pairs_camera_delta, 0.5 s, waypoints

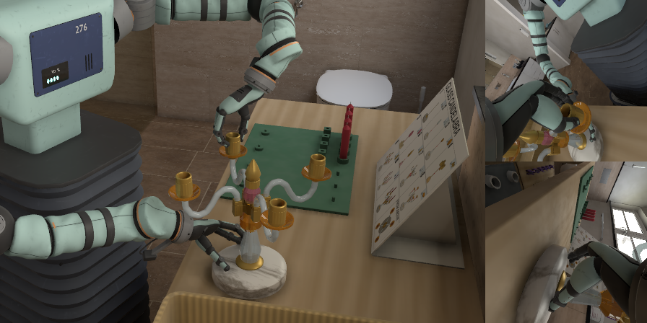R -19 189 1285, 73 68 1, 45 -49 75, 79, tips 3 -6 103, 13 87 105, 3 84 106. L -21 -46 1280, -2 89 45, 84 -22 49, 22, tips 12 -21 104, 20 -55 105, 5 -57 105. Base. Camera 818, 2 -88 -48

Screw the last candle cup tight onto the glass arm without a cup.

R: position x=+0 y=+7 z=+2 rotation rx=-0.1 ry=-0.2 rz=+0.6 grip=-15 thumb thumb_x=+10 thumb_y=+3 thumb_z=+2 index index_x=+5 index_y=-4 index_z=+2 middle middle_x=+0 middle_y=+0 middle_z=+0 | L: position x=+1 y=+1 z=-1 rotation rx=+0.0 ry=+16.0 rz=+8.3 grip=+1 thumb thumb_x=+0 thumb_y=+1 thumb_z=+0 index index_x=+0 index_y=-1 index_z=+0 middle middle_x=+0 middle_y=-1 middle_z=+0 | base forward=+0 left=+0 turn_left=+0.0
